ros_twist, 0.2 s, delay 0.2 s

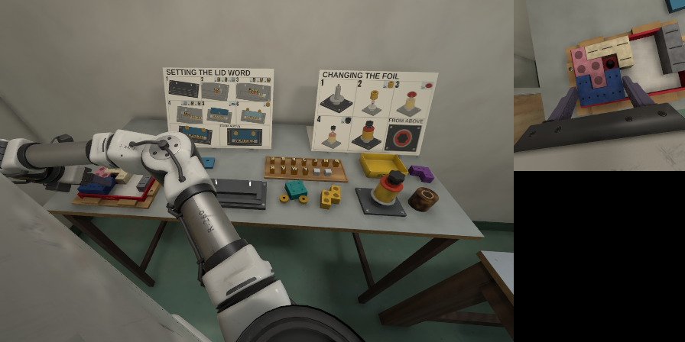R 352 687 57, 46 22 -86, 44 -90 0, 81. Base. Camera 241 41 509, 62 36 -70, 50 -87 0

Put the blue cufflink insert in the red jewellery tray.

twist: {linear: {x: 0.002, y: 0.001, z: -0.007}, angular: {x: 0.00, y: 0.00, z: 0.00}}
gripper: {position: 0.078}
cmd_vel: {linear: {x: 0.000, y: 0.000}, angular: {z: 0.00}}
